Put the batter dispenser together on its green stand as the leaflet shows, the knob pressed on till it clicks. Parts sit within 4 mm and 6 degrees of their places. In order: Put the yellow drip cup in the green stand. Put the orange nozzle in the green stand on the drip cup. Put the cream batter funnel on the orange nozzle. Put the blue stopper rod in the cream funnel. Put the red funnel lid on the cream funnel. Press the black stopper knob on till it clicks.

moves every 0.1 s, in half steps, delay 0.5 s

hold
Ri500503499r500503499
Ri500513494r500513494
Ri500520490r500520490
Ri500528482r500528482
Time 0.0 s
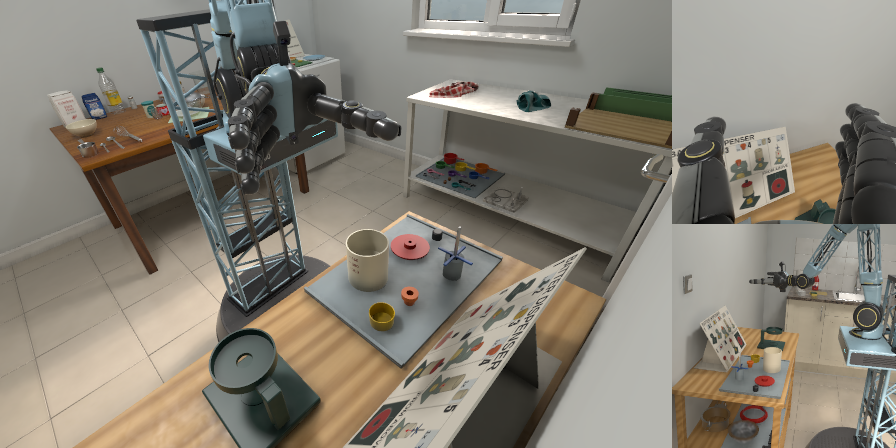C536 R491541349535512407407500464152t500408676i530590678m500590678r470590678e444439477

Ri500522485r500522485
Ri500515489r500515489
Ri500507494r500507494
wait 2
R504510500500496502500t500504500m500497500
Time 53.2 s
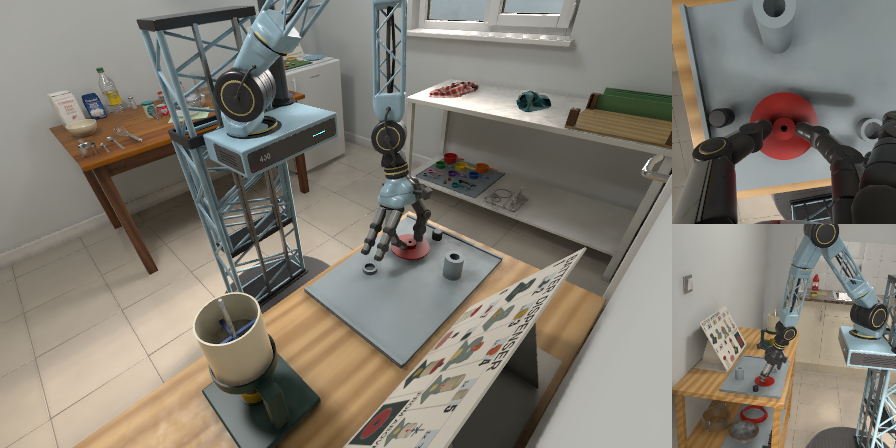C536 R539647431517595473415500447029t500473676i530624657m500525678r470623658e519470481

Ri500492506r500493504
Ri500492505r500493505
Ri500493505r500492505
R498488500i500496502
R498462500i500496502r500500499
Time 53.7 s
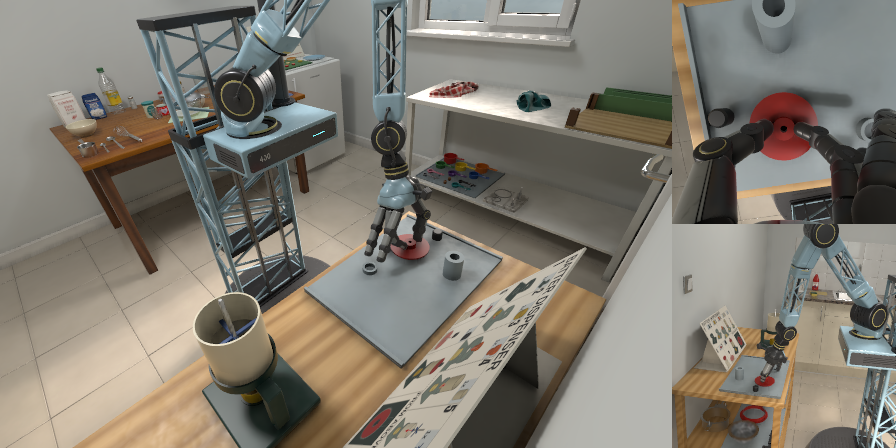C536 R539648431517595473415500447026t500474675i530615665m500523677r470612667e519471480

R498430498500502500500t500507498i500501499m500490497r500500499
R498408496500506500500t500506498m500492498r500498501
R489404484500508500500t500507498m500490497r500494503
R476412461500508500500t500508498m500489497r500494503
R460424438500508500500m500488496
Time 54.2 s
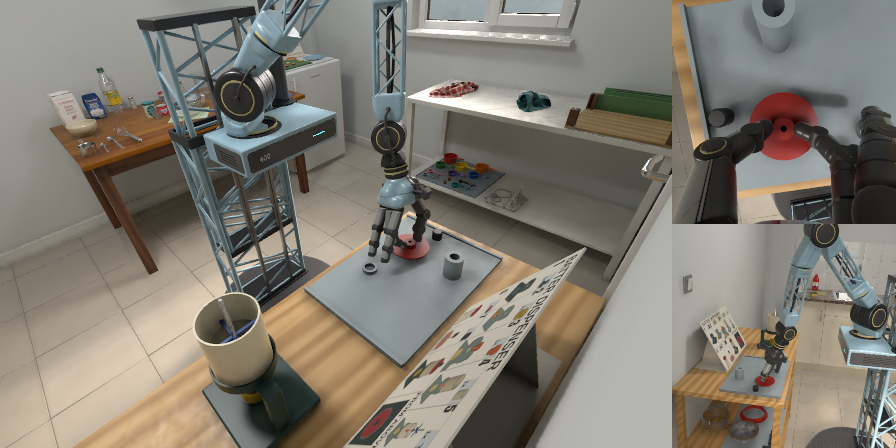C536 R539647431517595473415500447026t500474676i530607671m500523677r470603673e519470481

R453438428500506502500t500509497r500497501
R449448424500506502500r500497501
R447456420500506500500
R443460418500506500500e445484472
R441460416t500506499m500491498e457488482
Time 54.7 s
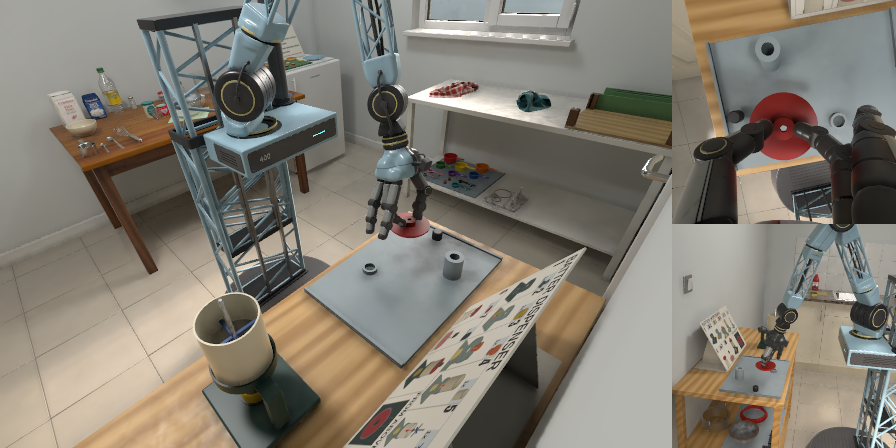C536 R535623426516595472412501452026t500474676i530603673m500523678r470598675e492451482

R443460418498504502500t500505499m500493498r500501499e459490482
R441462418498506502500t500504499i500506496m500494499r500502499e457492478
R437464417500508500500t500504499i500507495r500504498e457494478
R437464419500506500500i500508494r500506497e459494478
R435462421500506500500i500508494m500494498r500507497
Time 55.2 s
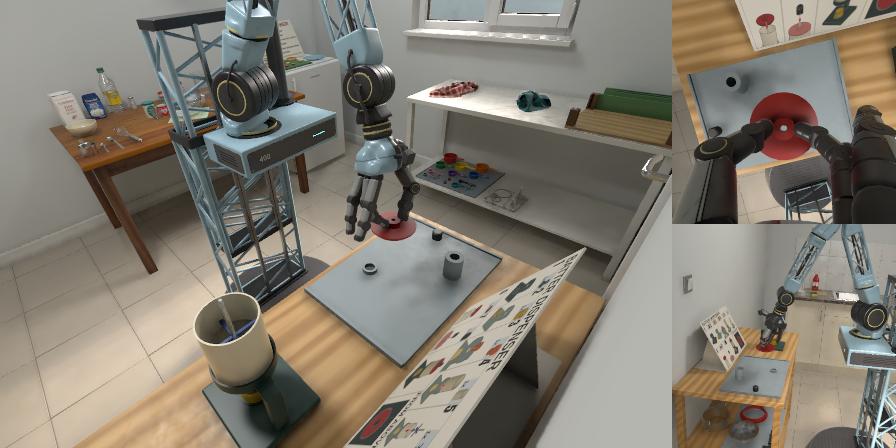C536 R520610405514595472410501457026t500474675i530603673m500523678r470594676e474445473

R433460423498506500500i500509494r500506497
R431462425498506502500
R431462427500506502500
R431462429500508500500
R427462431500508500500
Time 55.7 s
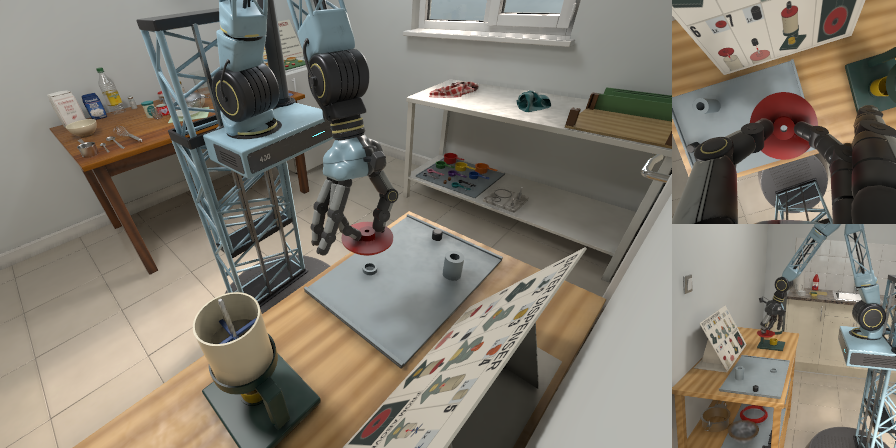C536 R504600383513595471408500461027t500474676i530604672m500524678r470599674e462443467

R425460433500506500500
R423460435498506502500
R421462435498506502500r500501499
R421464437r500501500
R423470435500504500500
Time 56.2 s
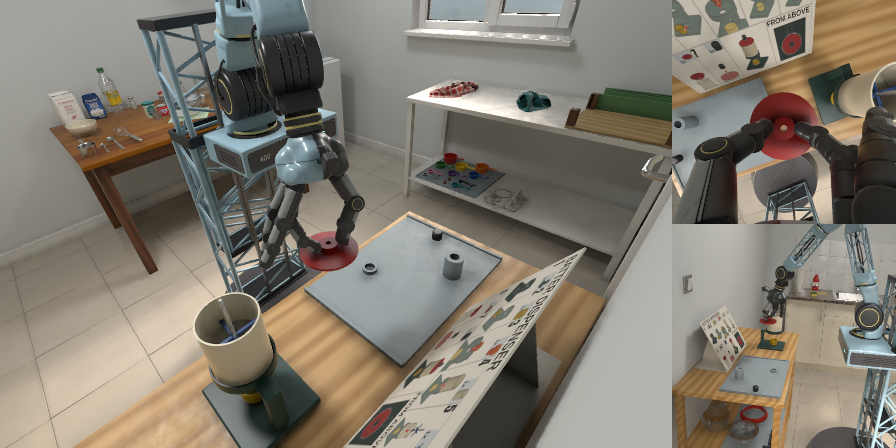C536 R485590364511595470406500467027t500474676i530612668m500524678r470604672e455443463

R423476437500508500500
R434488445500508500500
R455508464498508500500
R475518481
R490512494m500493498r500499500
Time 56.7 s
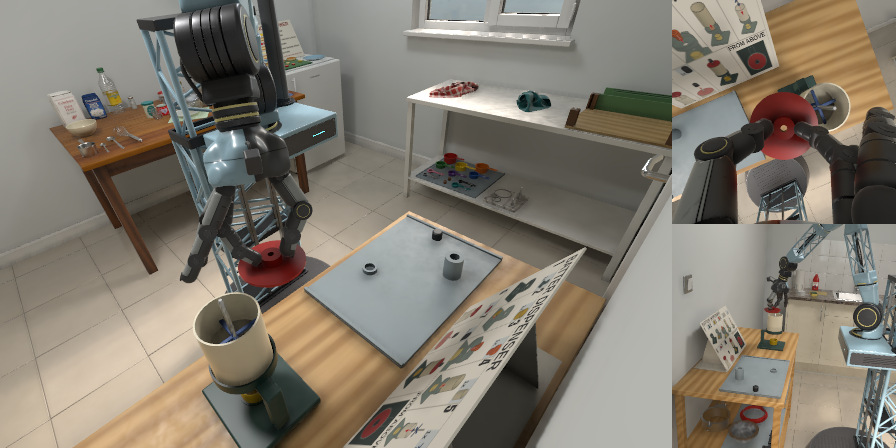C536 R464580347509595470404500471027t500474676i530612668m500524678r470605671e449444458

R498504498500502502500i500500499m500494498r500498501
Ri500501499r500499500
hold
Rr500501499
hold
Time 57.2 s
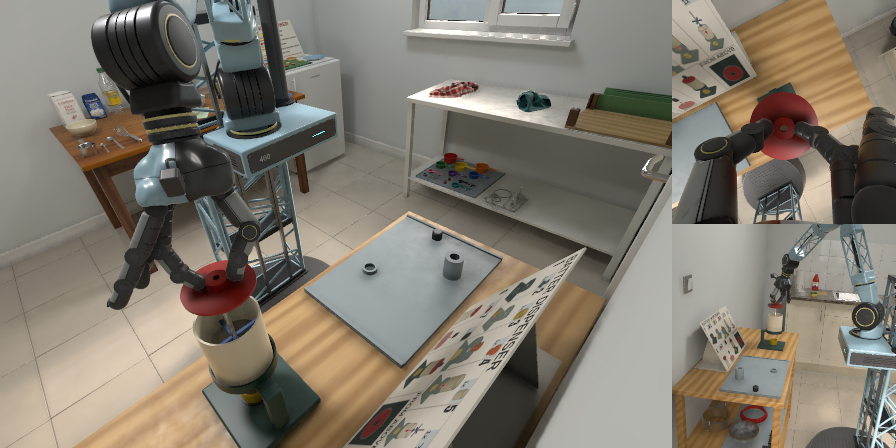C536 R452580336508595469403500476027t500474676i530612668m500524678r470605672e448446451

R498504500500500498500
R494512500500500496500
R492520500500500496500
R496524502
R500528502
